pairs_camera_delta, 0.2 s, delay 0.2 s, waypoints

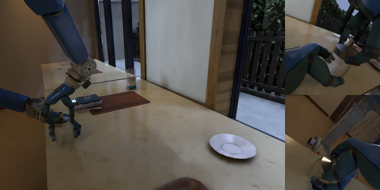R -300 93 673, 2 94 33, -95 13 -30, 50, tips 14 9 124, 21 74 125, 3 74 125. L -294 154 700, 38 65 -66, -91 16 -37, 59, tips 16 -8 124, 21 -81 126, 4 -83 125. Base. Camera 411, -3 -94 -33

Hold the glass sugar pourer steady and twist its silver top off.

R: position x=+5 y=-1 z=+3 rotation rx=-1.6 ry=-39.2 rz=-14.2 grip=-15 thumb thumb_x=+6 thumb_y=+45 thumb_z=-12 index index_x=-1 index_y=-31 index_z=-10 middle middle_x=+2 middle_y=-18 middle_z=-5 | L: position x=-2 y=+0 z=+2 grip=-14 thumb thumb_x=+1 thumb_y=-44 thumb_z=-12 index index_x=-1 index_y=+31 index_z=-7 middle middle_x=+0 middle_y=+18 middle_z=-4 | base forward=+0 left=+0 turn_left=+0.0
